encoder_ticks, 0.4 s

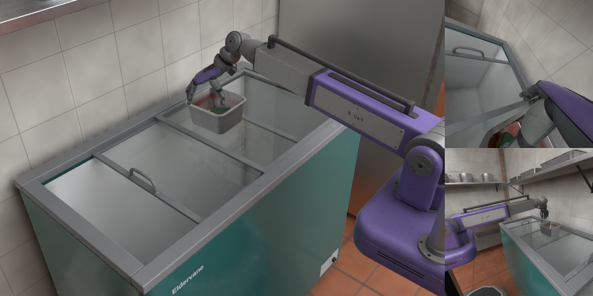R joints 5 96 187 26 -69 -47, 791 23 1003, 0 0 -100, 79 62 0, 93, tips 15 -9 122, 21 102 119, 4 104 123, -13 104 120, -28 101 99. Torso joints 639. Camera -172 977 1779, 56 -59 -58, -74 -67 -3
2105,3136,187,2345,1264,1515,93,15,-9,122,21,102,119,4,104,123,-13,104,120,-28,101,99,639

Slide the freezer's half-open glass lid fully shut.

2018,3129,172,2345,1272,1520,93,15,-10,122,21,103,119,4,105,123,-13,105,120,-28,101,98,639
